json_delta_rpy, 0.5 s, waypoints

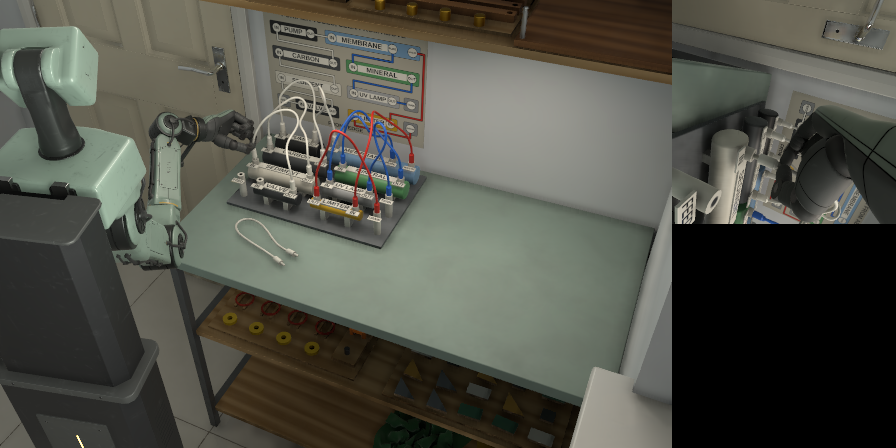R 785 -26 128, 7 -90 -44, 99 10 -3, 0, tips 23 46 129, 26 62 129, 8 54 76, -13 51 67. Base. Camera -783 -624 1249, 74 18 -65, 21 -98 -4

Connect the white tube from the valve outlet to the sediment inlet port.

{"arm": {"position": {"x": 0.4, "y": -1.6, "z": -19.2}, "rotation": {"roll": 0.1, "pitch": -0.2, "yaw": -0.1}, "thumb": {"thumb_x": 2.5, "thumb_y": 23.2, "thumb_z": -15.6}, "index": {"index_x": 3.9, "index_y": -19.7, "index_z": -14.1}, "middle": {"middle_x": 0.0, "middle_y": 0.4, "middle_z": -0.5}, "ring": {"ring_x": 0.0, "ring_y": -0.2, "ring_z": -0.2}}, "base": {"forward": 0.1, "left": 0.0, "turn_left": 0.0}}
